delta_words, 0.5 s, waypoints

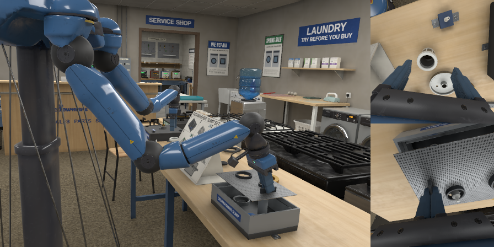R 279 369 907, 34 93 14, -35 -1 94, 5. L -61 372 1825, 1 100 0, 10 0 99, 86. Base. Camera 510, 1 19 98, 100 -4 0

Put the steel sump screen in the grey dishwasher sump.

R left 1 down 43 tipaway 0 close 5 L up 1 B500500500
